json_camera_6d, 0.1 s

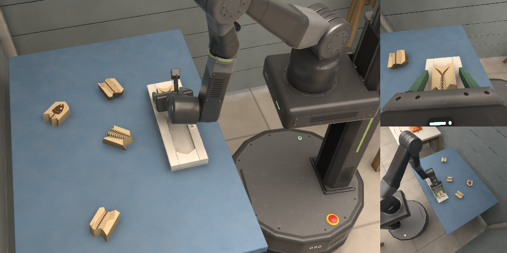R -68 -104 1473, -22 -27 94, 97 -19 17, 76. Base. Camera 1112, 1 -64 -77
{"arm": {"position": [-0.068, -0.104, 1.473], "rotation": [-0.135, -0.943, -0.303, 0.966, -0.193, 0.171], "gripper": 0.076}, "base": [0.000, 0.000, 0.000]}

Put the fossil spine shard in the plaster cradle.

{"arm": {"position": [-0.069, -0.107, 1.469], "rotation": [-0.136, -0.943, -0.303, 0.966, -0.194, 0.171], "gripper": 0.076}, "base": [0.000, 0.000, 0.000]}
